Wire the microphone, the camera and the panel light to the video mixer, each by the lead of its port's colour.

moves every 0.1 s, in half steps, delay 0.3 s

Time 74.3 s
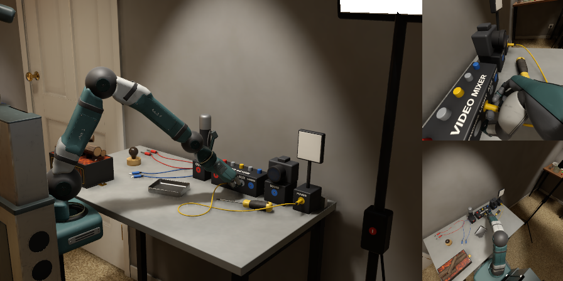C517 R518659650521569569573536441011t517528606i517565608m506544572e416563607

R451462482478476494500
R447480499478470494500
R446492516480468494500
R448500525480468494500
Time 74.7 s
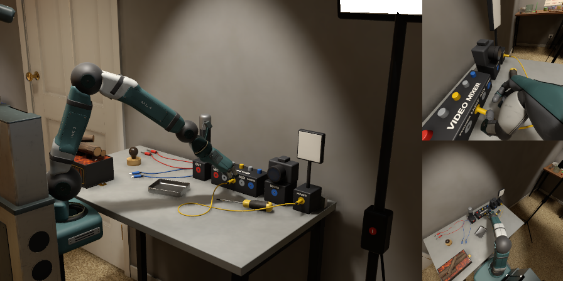C517 R511648643517576563580527446011t517529606i517565608m507543574e403558602

R449502527480466494500
R451504529482466494500
R451504529482468494500
R451502531482468494500
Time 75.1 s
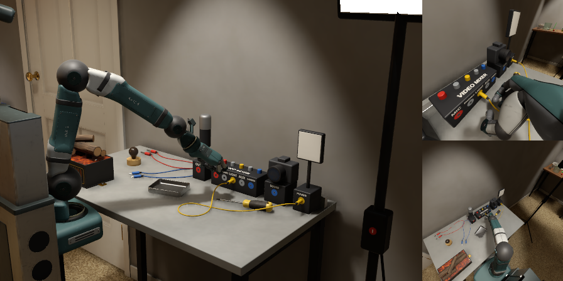C517 R500647645509583555591516461011t517529606i517565608m507543574e397557601

R451504529482466494500
R451504529484466493500
R451504529484468493500
R453502528484468493500
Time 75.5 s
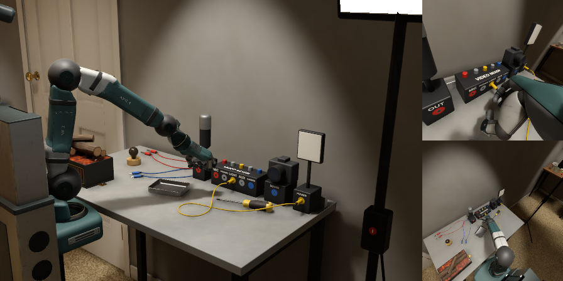C517 R490648650501590544598507483011t517529606i517565608m507543574e391556600

R453502530484466491500
R453504530484466491500
R453504528486466491500
R453504528486468491500
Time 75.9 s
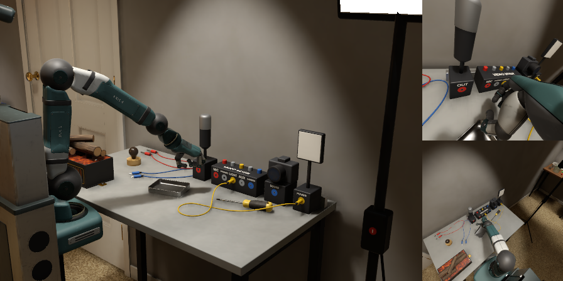C517 R480649655497595532600501507011t517529606i517565608m507543574e386556598

R453504528486468493500
R453502528486466491500
R452504527486466491500
R454504526486466491500
